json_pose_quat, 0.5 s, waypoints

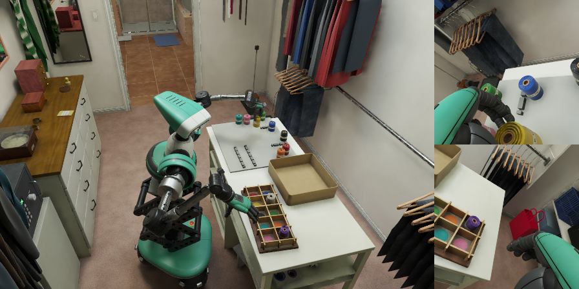R 378 -491 284, 0 0 -100, 100 0 0, 96, tips 15 -12 123, 21 106 124, 4 106 125, -13 107 122, -28 104 102. L 538 459 173, 0 1 -100, -58 -81 -1, 36, tips 15 -20 124, 24 -71 125, 6 -71 125, -10 -41 64, -21 -39 57. Base. Camera 292 -1344 1293, -1 80 -60, 100 2 0
{"right": {"position": [0.378, -0.491, 0.284], "rotation": [0.000, -0.707, -0.707, 0.000], "gripper": 0.096, "thumb": [0.015, -0.012, 0.123], "index": [0.021, 0.106, 0.124], "middle": [0.004, 0.106, 0.125], "ring": [-0.013, 0.107, 0.122], "little": [-0.028, 0.104, 0.102]}, "left": {"position": [0.538, 0.459, 0.173], "rotation": [0.004, -0.953, 0.304, 0.002], "gripper": 0.036, "thumb": [0.015, -0.020, 0.124], "index": [0.024, -0.071, 0.125], "middle": [0.006, -0.071, 0.125], "ring": [-0.010, -0.041, 0.064], "little": [-0.021, -0.039, 0.057]}, "base": [0.000, 0.000, 0.000]}

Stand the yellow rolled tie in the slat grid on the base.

{"left": {"position": [0.528, 0.317, 0.173], "rotation": [-0.001, -0.869, 0.495, 0.002], "gripper": 0.034, "thumb": [0.015, -0.021, 0.124], "index": [0.024, -0.070, 0.125], "middle": [0.006, -0.070, 0.125], "ring": [-0.010, -0.040, 0.064], "little": [-0.021, -0.039, 0.058]}}
